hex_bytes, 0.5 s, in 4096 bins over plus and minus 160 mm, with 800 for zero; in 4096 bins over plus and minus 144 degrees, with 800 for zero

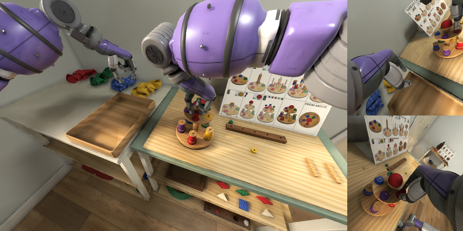R 79 258 294, -1 100 0, 100 1 -8, 7, tips 16 30 125, 16 61 125, 6 45 64, -10 42 57. L -183 205 431, 1 100 0, -77 0 -64, 18, tips 15 -24 124, 15 -70 125, 6 -43 74, -10 -40 66. Base. Head 20 43. Camera 436, 0 68 73, 100 0 0

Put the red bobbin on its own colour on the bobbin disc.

800800846807800800FFF800800800800800800800800800800800800800800800800800800D24800800800800800800800800800800800800800800800800800
